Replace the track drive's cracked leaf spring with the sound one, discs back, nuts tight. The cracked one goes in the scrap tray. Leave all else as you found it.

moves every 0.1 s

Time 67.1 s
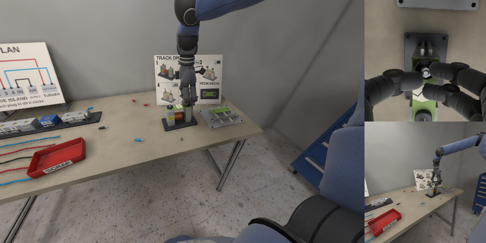C540 R504578379500600499537499407002t500486659i515514661m485507658e603461340 E486540

R502499497500451500500e501495494
R502499497500451500500
R503499498500451500500e501494494
R503499498500451500500
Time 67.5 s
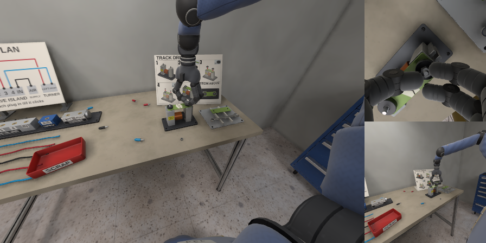C540 R505578378500600499589499454002t500486659i515514661m485507658e602458337 E486540

R503499498501451500500e500493493
R503499499500450500500
R503499500500450500500e498494493
R503499500500451500500
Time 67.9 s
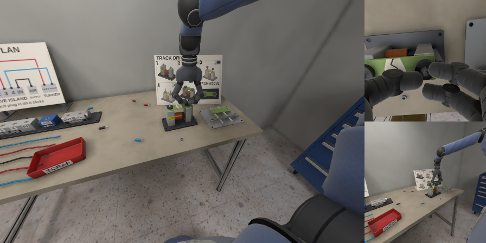C540 R506578378500600499597500525002t500485659i515513661m485507658e601454334 E486540

R503499501500451500500
R502499501500451500500e496493494
R502499502500452500500t500505497i500495497
R501499501501465500500t500502499i500498499
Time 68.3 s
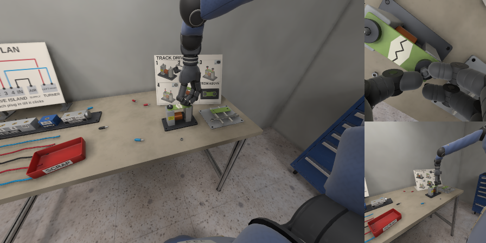C540 R507578379500600499557501582002t500485659i515513661m485507658e600451331 E486540

R501499501501483500500t500499500i500501500m500501500e503505504
R501499500500495500500t500498500i500502500m500502500
Rt500497500i500504500m500504500
Rt500497500i500504500m500504500
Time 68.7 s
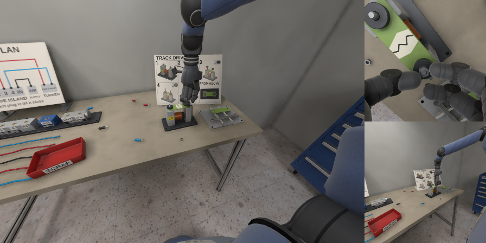C540 R508578379500600499543501590007t500483659i515515661m485509658e601452331 E486540

hold
Rt500499500i500501500m500504501
Rt500501499m500504501
R498499498500507500500m500504501e506511510
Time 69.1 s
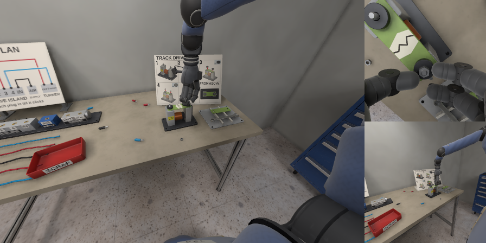C540 R508578379500600499543501590012t500481659i515517661m485514659e601452331 E486540

R498499497500525500500t500501500i500499499m500503501e511521518
R498500497500540500500
R497499497500547500500
R496498497500549499500
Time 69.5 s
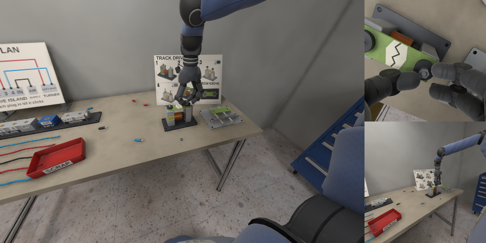C540 R507578378500600499581501559012t500482659i515517660m485516660e604459336 E486540

R496498497500549499500e501508507
R496499498500549500500e501507506
R496499498501549500500e502508506
R497499499500550500500e502509508
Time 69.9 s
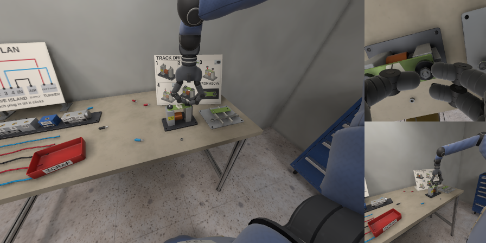C540 R506578378500600500600500491012t500482659i515517660m485516660e604461339 E486540

R496499499500550500500
R496499500500549500500
R497499501500549500500e501509507
R497499501500549500500e500505505
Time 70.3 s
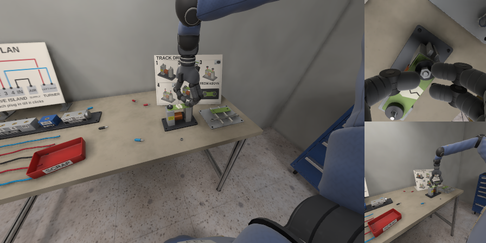C540 R505578378500600499569500427012t500482659i515517660m485516660e605465342 E486540

R498498501500548500500e498500501
R498499501500546500500
R498499502500546500500e501506505
R499499502500548500500
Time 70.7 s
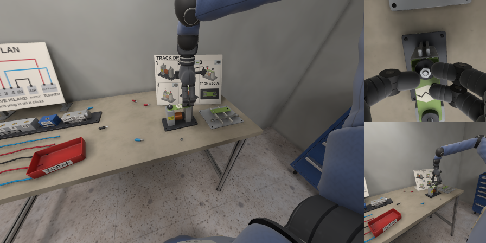C540 R504578379500600499507499400012t500482659i515517660m485516660e604466343 E486540

R499498502500549500500e502508506
R500499501500549500500
R501499501500549500500e503509506
R502499502500549500500
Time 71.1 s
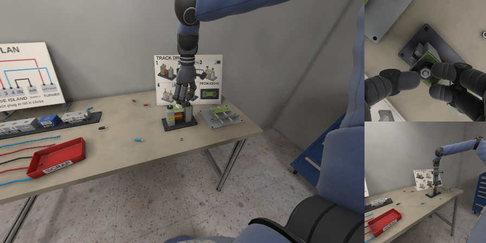C540 R504578380500600499439499420012t500482659i515517660m485516660e605469346 E486540

R501498501500550500500e503509505
R502499500500550499500
R502499500500549499500e504508504
R502499500500549500500
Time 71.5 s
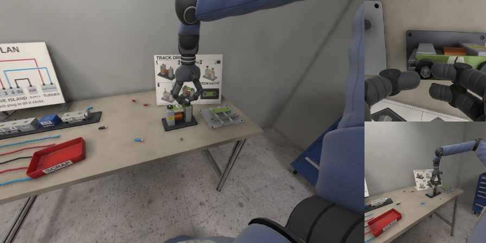C540 R505578381500600499402500481012t500482659i515517660m485516660e607472347 E486540

R502498499501549500500e506508504
R502499498500549500500
R502499497500549500500e506508503
R502499498500550500500
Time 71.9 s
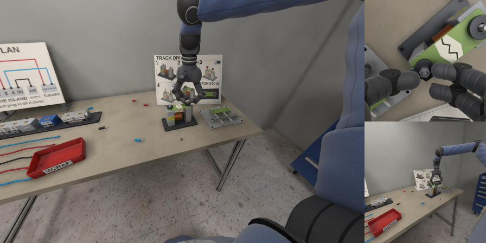C540 R507578381500600499413501550012t500482659i515517660m485516660e609475349 E486540

R502498497500544500500t500505500i500495500m500496500e504505501
R500499498500528500500e502499498
R499498498500512500500t500505500i500495500m500495500
Rt500500499i500495500m500495500
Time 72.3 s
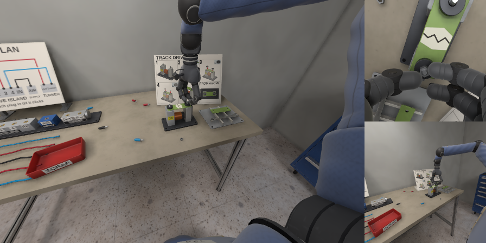C540 R507578381500600499443501582005t500485660i515513660m485512660e609475348 E486540

R499499499i500500499
Rt500501498i500499499m500499500
Rt500504498i500498499
R499499499501494500500t500506497i500496498m500499498e500498499
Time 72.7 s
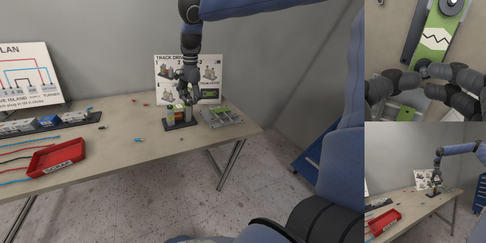C540 R507578381500600499443501582004t500484659i515512660m485510660e609475348 E486540

R498499500501476500500t500507497i500495498m500497498
R497499501500459500500e497495498
R496499501500452500500i500494497
R496499500500450500500e496494497
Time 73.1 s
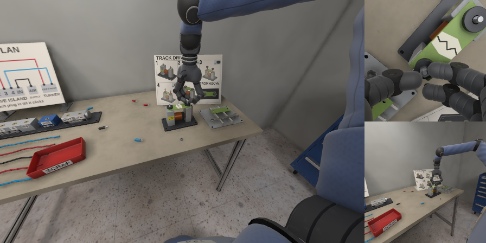C540 R506578381500600499411500546003t500485659i515513660m485507658e608472347 E486540

R496499500500450500500e496494497
R496499499500450500500e496494497
R496499499501451500500e496495498
R496499498501451500500e496494497
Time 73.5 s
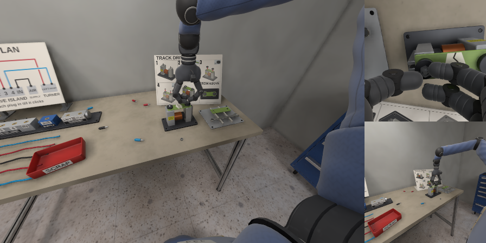C540 R505578381500600499403500475002t500485659i515513661m485507658e606469345 E486540

R496499497501451500500e496494497
R497499497500450500500e497495496
R498499497500450500500
R498499496500451500500e498494496
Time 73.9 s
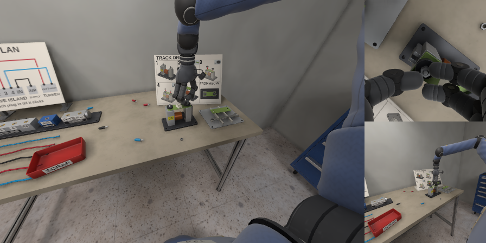C540 R504577381500600499444499417002t500486659i515514661m485507658e604466344 E486540

R499499496500451500500e497492495
R499499496501451500500e498493495
R500499496501450500500e499495495
R500499496500450500500e499495495
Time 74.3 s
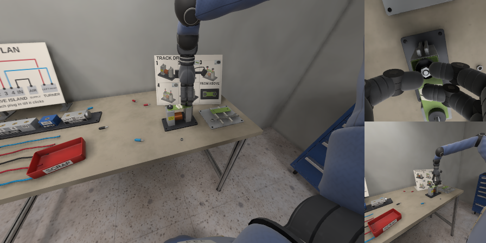C540 R504578379500600500513500401002t500486659i515514661m485507658e603462341 E486540

R501499496500451500500e499494494
R502499496500451500500e500494494
R502499497500451500500e500494494
R503499498500451500500
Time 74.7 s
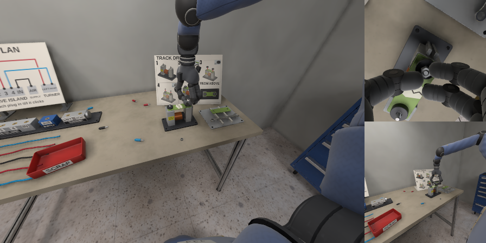C540 R505578378500600499575499434002t500486659i515514661m485507658e602459338 E486540

R503499498501451500500
R503499498501450500500e500494493
R503499499500450500500
R503499500500451499500e498493493
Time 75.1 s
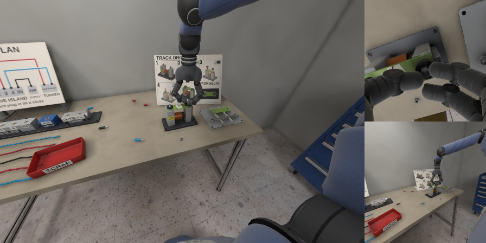C540 R506577378500600500600500500002t500486659i515514661m485507658e602456335 E486540

R503499500500451499500
R503499501500451500500e498493494
R503499502500451500500
R502499502500451500500e496493494
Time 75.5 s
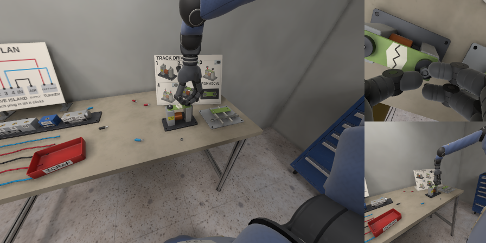C540 R507578378500600500575500566002t500485659i515513661m485507658e601453332 E486540

R501500502500459500500t500503498i500496498
R501500501500476500500t500501500i500499500e502503502
R500499500500490500500t500499500i500502500m500501500
Rt500497500i500503500m500503500
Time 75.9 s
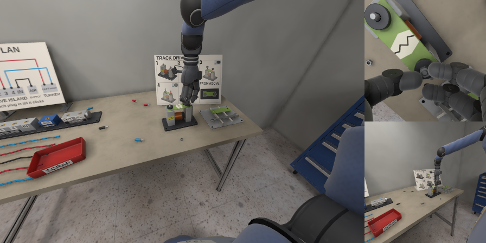C540 R508577379500600499543501590003t500484659i515513661m485507658e601452331 E486540

Rt500496500i500505500m500505500
Ri500503500
Rt500499500m500505501
R499499498501509500500m500505501e509515512
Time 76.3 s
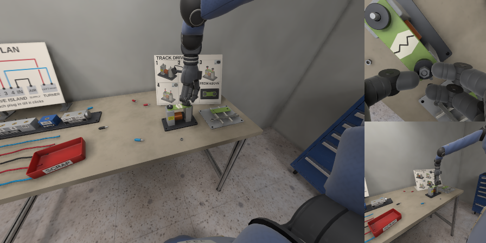C540 R507578379500600499543501590011t500481659i515517661m485512658e600452331 E486540

R498499497501527500500t500501499m500504501e514523519
R499500497500542500500m500503501
R497499497500548500500i500499499m500501501
R496498497500549500500m500501501e502509508
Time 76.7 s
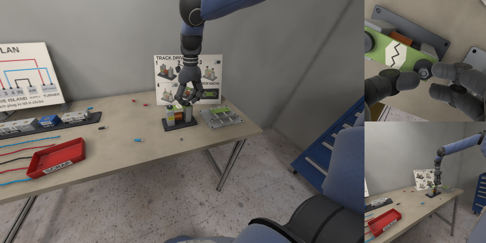C540 R507578378500600500582500557012t500482659i515517660m485516659e604459337 E486540

R496498497500549500500e501508507
R496499498500549500500e501508507
R496499498500549500500e501509508
R496499499500550500500e501509508
